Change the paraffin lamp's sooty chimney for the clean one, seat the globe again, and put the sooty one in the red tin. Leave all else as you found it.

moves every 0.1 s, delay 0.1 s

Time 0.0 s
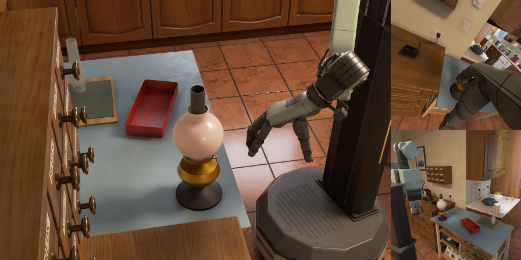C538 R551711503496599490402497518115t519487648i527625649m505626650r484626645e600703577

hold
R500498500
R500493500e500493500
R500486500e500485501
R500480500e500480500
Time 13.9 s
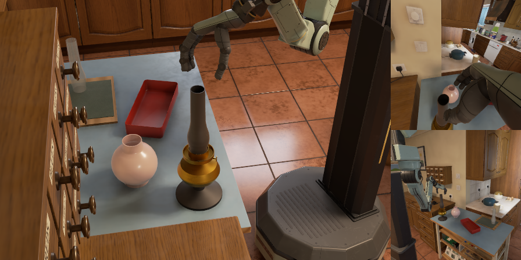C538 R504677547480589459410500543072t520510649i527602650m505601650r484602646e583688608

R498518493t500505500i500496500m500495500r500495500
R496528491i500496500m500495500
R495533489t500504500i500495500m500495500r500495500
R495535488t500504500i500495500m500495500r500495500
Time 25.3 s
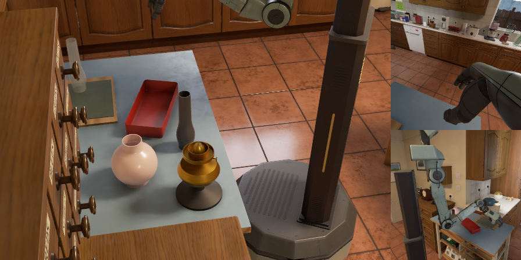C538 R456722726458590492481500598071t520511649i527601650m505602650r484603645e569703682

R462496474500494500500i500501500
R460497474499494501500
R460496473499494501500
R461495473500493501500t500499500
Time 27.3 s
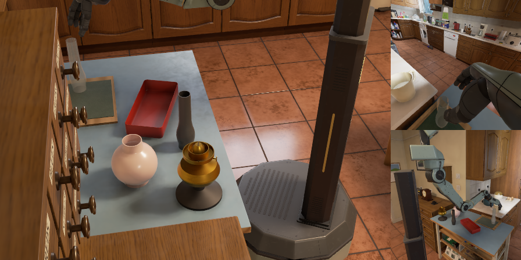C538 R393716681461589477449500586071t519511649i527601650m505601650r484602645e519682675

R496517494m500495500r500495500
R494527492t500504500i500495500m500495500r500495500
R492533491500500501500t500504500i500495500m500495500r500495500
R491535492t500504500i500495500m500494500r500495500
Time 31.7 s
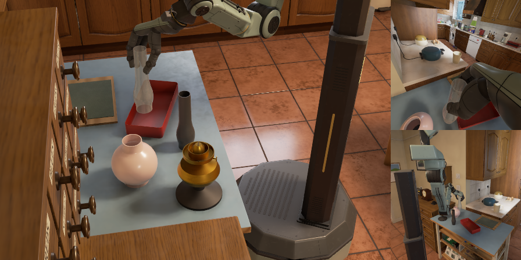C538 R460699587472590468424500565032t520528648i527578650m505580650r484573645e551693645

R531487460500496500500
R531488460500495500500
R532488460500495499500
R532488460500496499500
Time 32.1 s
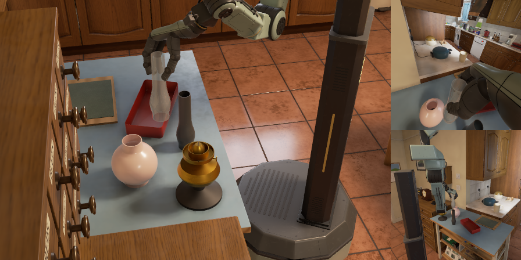C538 R474694569474590466420500560032t520528648i527579650m505580650r484573645e554690636

R532490461500496500500
R532491460499495500500
R531492461499495499500t499511498i499493498
R529496463500496499500
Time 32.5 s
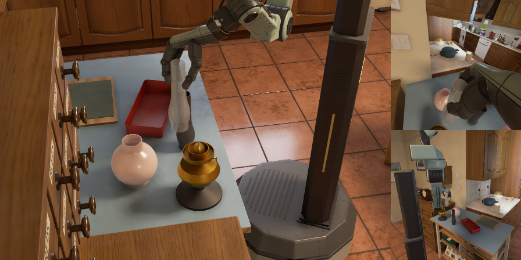C538 R489689551476590464416500555032t520528648i527578650m505580650r484573645e559686626

R526501468500497500500
R517507479499497500500
R508511491
R502512498
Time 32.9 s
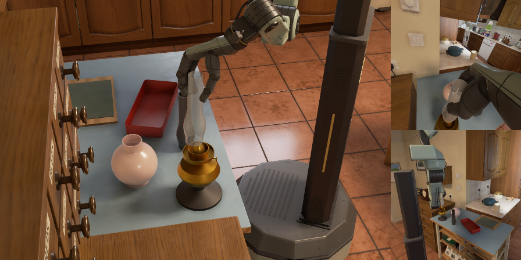C538 R499691539478590463414500551032t519528649i527578649m505580650r484573645e563683619

R500511500
R500506501
hold
hold
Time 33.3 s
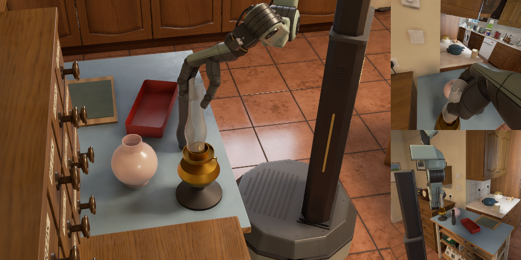C538 R499695539478590463414500551032t519528649i527578649m505580650r484573645e564684620

hold
hold
hold
hold
R500499500
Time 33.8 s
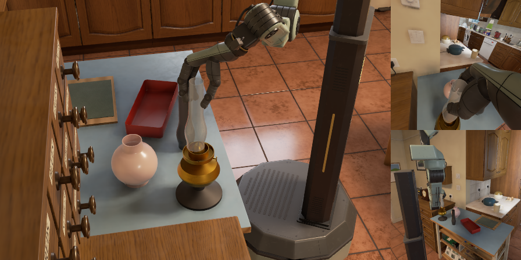C538 R499695539478590463414500551032t519528649i527578649m505580650r484573645e564684621

hold
R500499501
hold
R501500500
R502501500501500499500
R503502500502500499500
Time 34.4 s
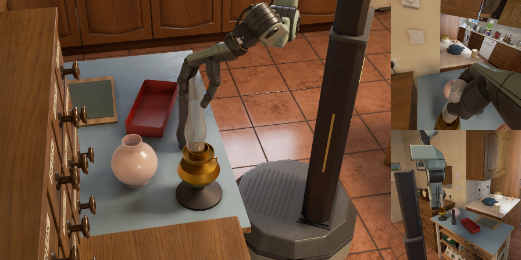C538 R499695539478590463414500551032t519528649i527578649m505580650r484573645e564684621

R503502500502500499500
R503503500
R501504500
R500505500
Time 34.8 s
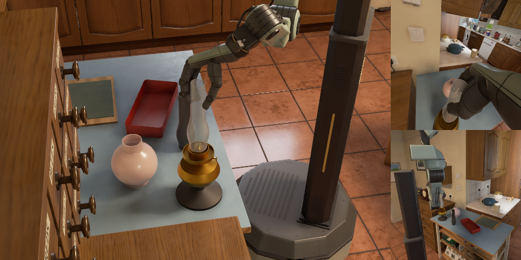C538 R500696539480591465414500551032t519528649i527578649m505580650r484573645e564683620

R500504500
R500504501
R501505501
R500505500
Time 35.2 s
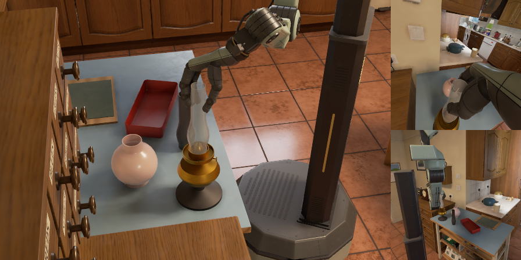C538 R500698539480591465414500551032t519528649i527578649m505580650r484573645e564684621

R500504500
R500503501
hold
hold
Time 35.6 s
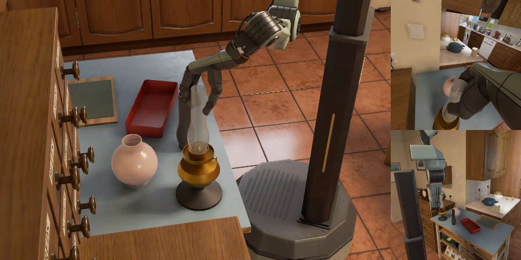C538 R500700539480591465414500551032t519528649i527578649m505580650r484573645e564685621

hold
hold
hold
R501501500
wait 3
R500500500t500506499i500497499m501497499
Rt499500500i500500501m500499500
Rt500499500i500501500m500501500r500501500
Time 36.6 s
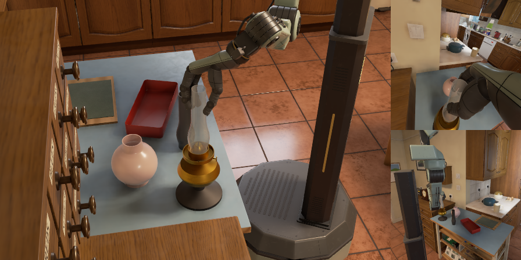C538 R500700539480591465414500551033t519527649i527578649m505580650r484573645e564685621

hold
R500500500t500499500i500501500m500501500r500502500
Ri500501500m500501500r500502500
Rt500495500i500506500m500506500r500505500
Rt500493500i500510500m500510500r500511500
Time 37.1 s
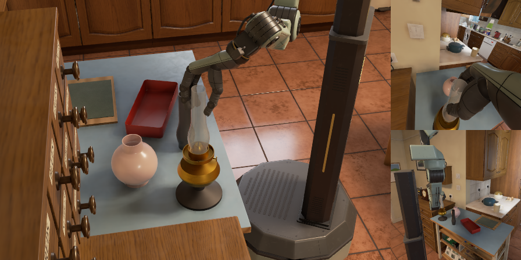C538 R500701539480591465414500551037t519525649i527581650m505582650r484575645e564685621

R502494503t500491500i500512500m500512499r500515500
R505487509t500491500i500512500m500511499r500513500
R508479514t500490500i500511500m500510500r500514500
R511474518t500490500i500511500m500510500r500515500
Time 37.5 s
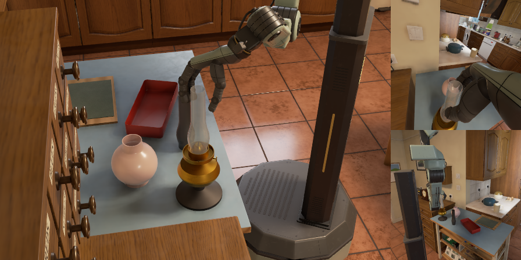C538 R502697541480591465414500551063t519514649i527596650m505597650r484592645e565685622

R508479519t500490500i500510500m501510500r500515500
R501492518500500500500t500494500r500509500
R491506521t500498500
R480518525499499501500i500501500m500501500
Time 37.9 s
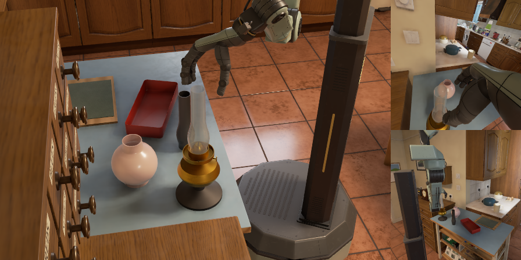C538 R504690549479591464414500551085t519504649i527607650m506608650r484608646e566687625

R472525527498499501500
R468527527498499501500
R465528524498499501500
R463529521497499502500
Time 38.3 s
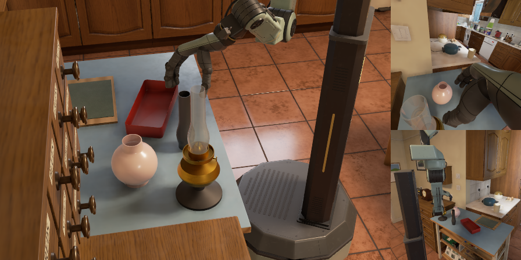C538 R491701561479590462413501549085t519504649i527608650m505608650r484608646e564693637

R461529518497499502500
R461529515498499502500
R460530512498499502500
R460532508498499502500
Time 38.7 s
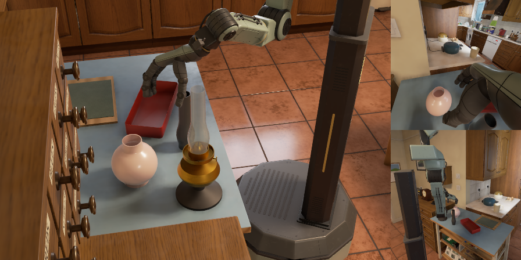C538 R473714568478588458412501547085t519504649i527608650m505608650r484608646e561697646

R463533503498500502500
R467533497497500502500
R475528493
R486520491499500502500
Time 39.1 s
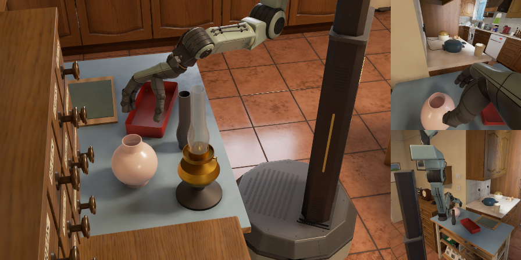C538 R458729569478587455411501546085t519504649i527608650m505608650r484608646e556696648

R494511493
R499504497499500501500
hold
hold
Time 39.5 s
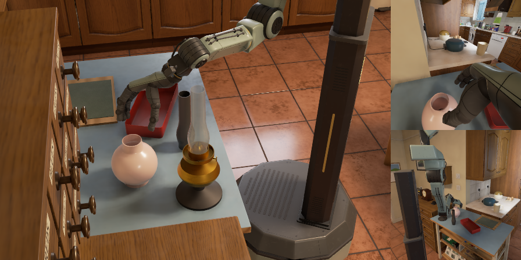C538 R455733566477586454411500546085t519504649i527608650m505608650r484608646e554695646

R500501498
R498505492t500503500i500496500m500496500r500496500
R496510486t500504500i500495500m500495500r500495500
R494515480t500504500i500495500m500495500r500495500
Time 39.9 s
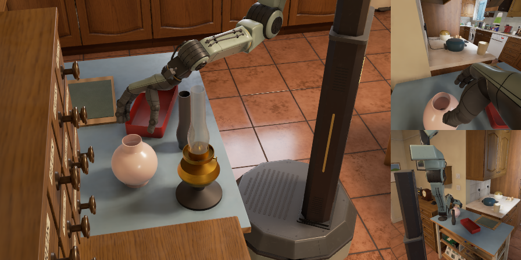C538 R454735564476586454411500546081t519505649i527605650m505606650r484606646e553694645

R492519477t500504500i500495500m500495500r500495500
R493517483t500504500i500495500m500495500r500495500
R496513491500499500500t500504500i500495500m500495500r500495500
R498507497t500504500i500495500m500495500r500495500
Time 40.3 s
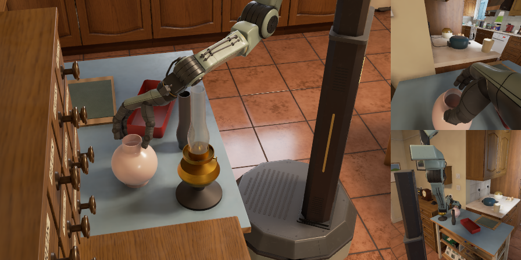C538 R452743556477586454411500546070t519510649i527599650m506599650r484600646e549689638

Rt500504500i500495500m500495500r500495500
Rt500504500i500495500m500495500r500495500
Rt500504500i500495500m500495500r500495500
Rt500499500i500495500m500495500r500495500
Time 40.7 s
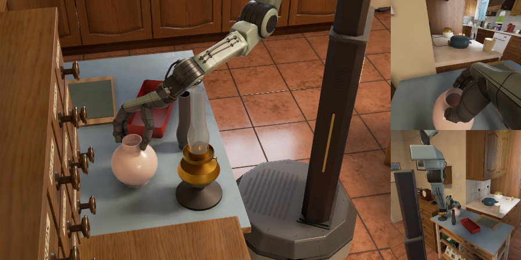C538 R451744555477586454411500545059t520514649i527592650m506593650r484593646e548689637

R500500500i500495500m500495500r500495500
Ri500495500m500495500r500495500
Ri500495500m500495500r500495500
Rt500506500i500498500m500499500r500495500
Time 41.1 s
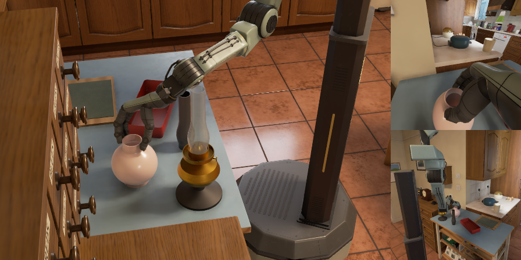C538 R451744555477586454411500545055t519513649i527587650m506587650r484587646e548689637

Rt501516499i500495499m500498499
Rt501523497i500491498m500496498
Rt501523497i500489497m500494498r500496499
Rt501524496i500486497m500491498
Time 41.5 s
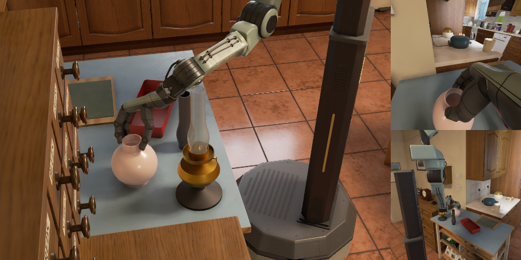C538 R451744555477586454411500545051t520517649i527586650m506587650r484585646e548689637

hold
R500499500
R500490499502500499500
R500479499503500498500
R500465498502498498500
R501455500501496499500
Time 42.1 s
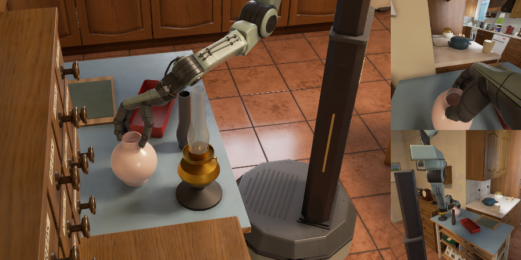C538 R451740555478587457411500545050t519517649i527586650m505587650r484581645e548688636

R502448500500495500500
R504446500500494500500
R506445498500494500500
R507445497500494500500
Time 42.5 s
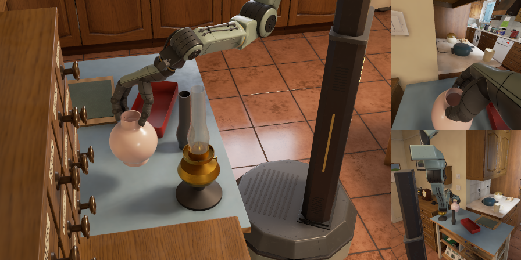C538 R453719555482588456408500539050t519517649i527586650m505587650r484581645e547688636

R508445497500494500500
R510446497500494500500
R512447497500493500500
R514446496499493500500
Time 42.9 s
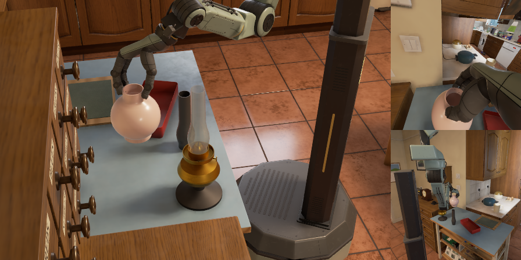C538 R457695554485588455405500531050t519517649i527586650m505587650r484581645e545685633

R516447495500494500500
R517447494500494500500
R519448493500494500500i499485497m500490497
R521449493500494499500
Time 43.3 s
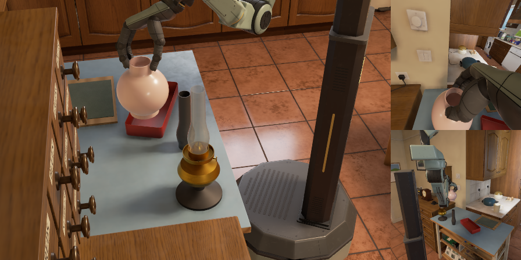C538 R464673551489588453402500521050t519517649i527586650m505587650r484581645e541680627

R524451493500494499500
R527453491500494500500
R533460489500494500500
R539468486500494500500
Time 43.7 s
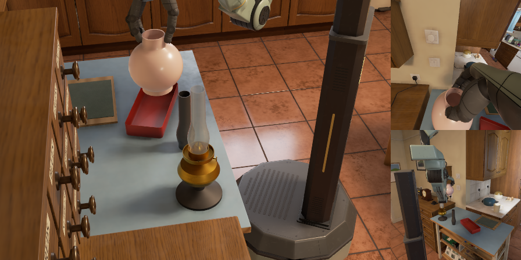C538 R474652548494588453401500513050t519517649i527586650m505587650r484581645e539672618

R543483485500494500500
R543497485500494500500
R534503488500495499500r500498500
R521503493
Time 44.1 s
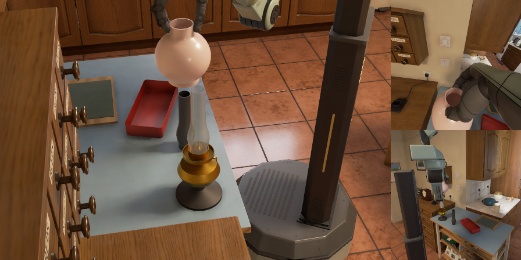C538 R493644541497588452400499504050t519517649i527586650m505587650r484581645e546669611

R510502498
R502501500500499500500
R500499501
hold
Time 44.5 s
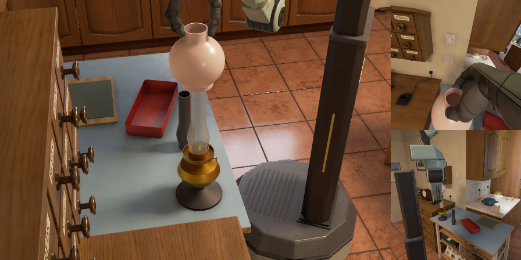C538 R499645539499588452400500502050t519517649i527586650m505587650r484580645e549670610

hold
hold
hold
hold
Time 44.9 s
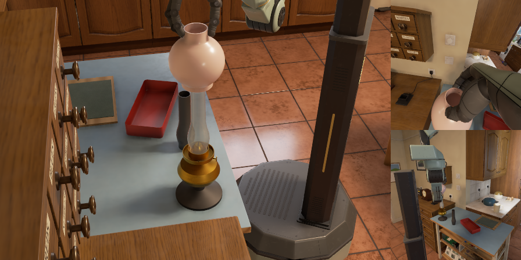C538 R499645539499588452400500501050t519517649i527586650m505587650r484580645e549670610

R500498501
hold
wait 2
R501508498
R503519497501500501500
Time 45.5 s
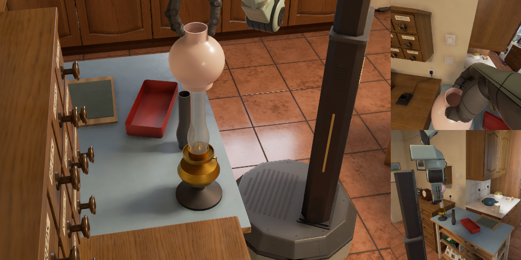C538 R499645539499588452400500501050t519517649i527586650m505587650r484580645e549670610

R503528498
R502535499
R501544500
R500549501
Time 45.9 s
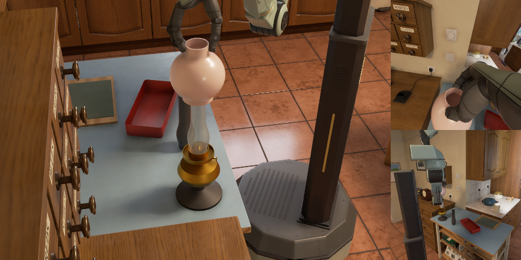C538 R500657538499589454400499501050t519517649i527586650m505587650r484580645e553677616

R500551501
R500549501
R501543501
R501536501
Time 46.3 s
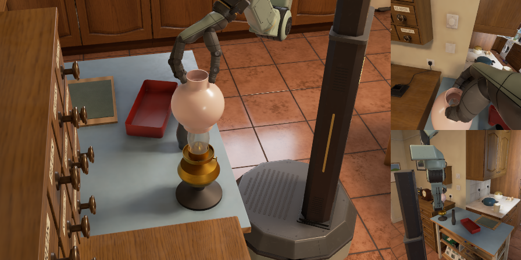C538 R499680538499588453400499501050t519517649i527586650m505587650r484579645e559687628

R501531501
R500527501
R500519501
R501512501
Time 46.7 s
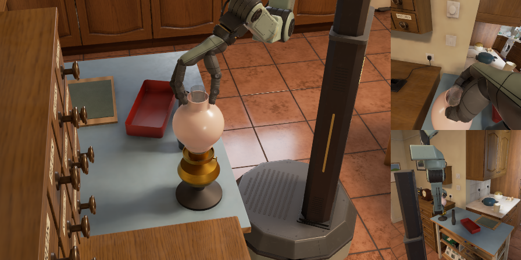C538 R500695538499588453400499501050t519517649i527586650m505587650r484579645e562692635

R501508501
R500506501
R500503501
hold
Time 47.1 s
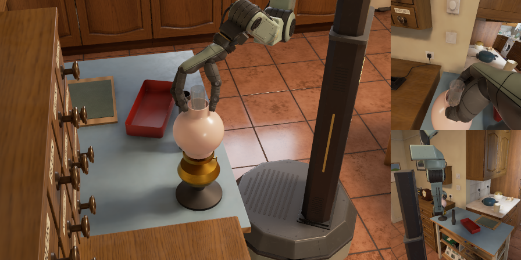C538 R500700538499588453400499501050t519517649i527586650m505587650r484579645e563693637

hold
R500500500
R500501500
R500502501
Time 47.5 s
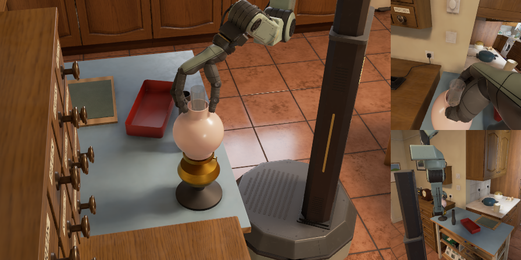C538 R500701538499588453400499501050t519517649i527586650m505587650r484579645e563693637

R500503501
R500503501
R500503501
R500503501
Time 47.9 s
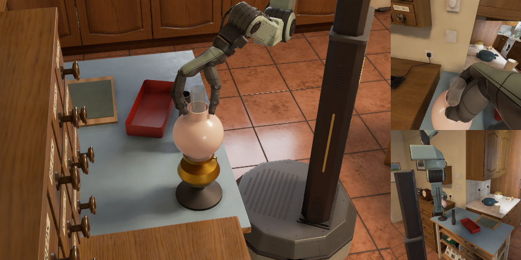C538 R500703538499588453400499501050t519517649i527586650m505587650r484579645e563694638

R500503500
R500502500
hold
hold
Rt501512499i500492499m500495499
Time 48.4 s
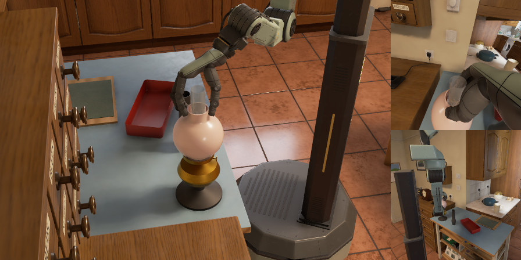C538 R499703538498588453400499501050t520517649i527586650m505586650r484579645e564694638

Rt499500500i499500500m500499500
Rt500499500i500501500m500501500r500501500
hold
Rt500500499i500501500m500501500r500502500
Rt499500500i500501500m500501500r500502500
R500500500t499496500i500505500m500505500r500506500
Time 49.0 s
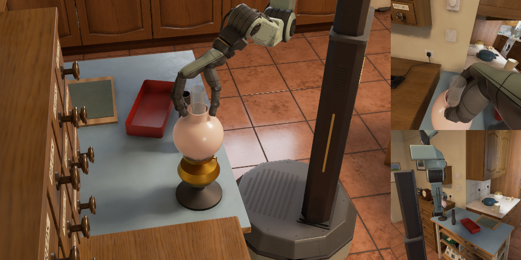C538 R499704539498588453400499501055t520514649i527588650m505588650r484580645e564694638

Rt499493500i500511499m500511499r500514500
Rt500496500r500515501
R500496503t501500500r500511501
R501488510t500503500i501501500m500501500
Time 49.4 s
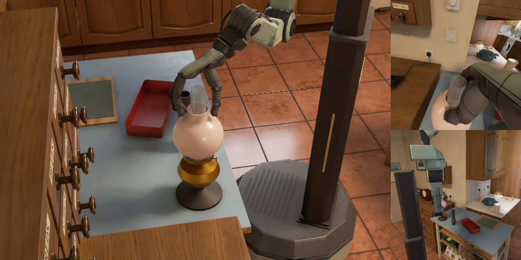C538 R499704539499588453400499501070t519509649i527598650m505598650r484594645e564694638

R501484516t500504500r500502500
R500484518500501500500t500503500
R499490523500502499500
R497503531501504499500
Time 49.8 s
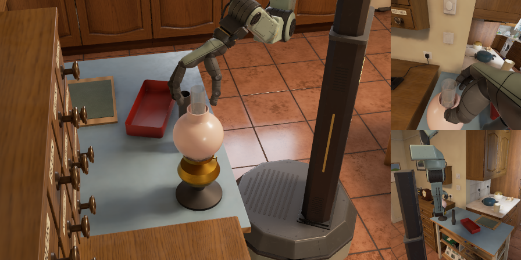C538 R500698544498588453400499502067t520513649i527599650m505599650r484599646e564695640

R495513538502506500500
R494518545502507499500
R494520549502507499500
R494521550503507499500
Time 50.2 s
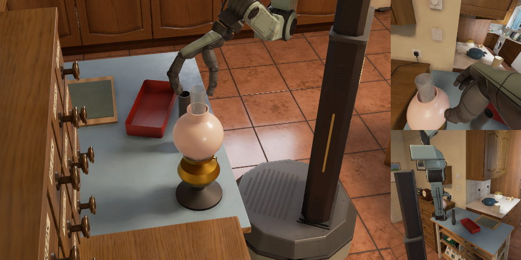C538 R498702561495589455401500510067t520513649i528599650m505599650r484599646e567699651

R493521549503508500500
R493521549503508500500
R494520548503507499500
R494519547502507499500
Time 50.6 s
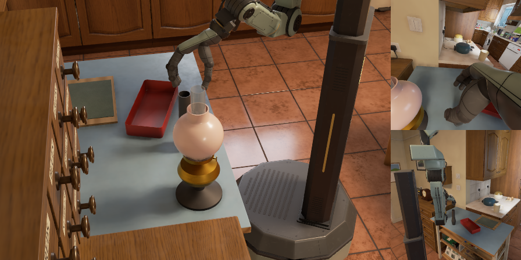C538 R494711584491591459402500521067t520513649i528599650m505599650r484599646e574703666

R495517542502507500500
R497512531502505500500
R498507518502503500500
R499504507501502500500
